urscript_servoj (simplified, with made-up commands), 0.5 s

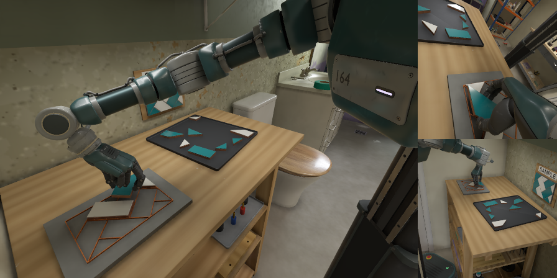R joints 65 21 -78 55 84 -107 -149, 543 -137 55, 8 -3 -100, -99 -7 -8, 44, tips 15 16 124, 24 76 125, 6 76 125, -10 43 56, -22 42 51. Torso joints 812. Base. Camera 294 263 424, 3 -87 -49, -100 -2 -1
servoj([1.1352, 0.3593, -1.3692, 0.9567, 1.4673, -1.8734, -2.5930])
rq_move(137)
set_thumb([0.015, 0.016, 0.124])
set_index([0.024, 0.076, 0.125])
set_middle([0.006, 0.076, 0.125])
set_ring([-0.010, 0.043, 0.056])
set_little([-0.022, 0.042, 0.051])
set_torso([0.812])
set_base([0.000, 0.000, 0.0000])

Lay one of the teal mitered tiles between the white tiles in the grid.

servoj([1.1233, 0.3620, -1.3734, 0.9532, 1.4611, -1.8685, -2.5987])
rq_move(176)
set_thumb([0.016, 0.028, 0.122])
set_index([0.024, 0.069, 0.124])
set_middle([0.006, 0.069, 0.123])
set_ring([-0.011, 0.043, 0.056])
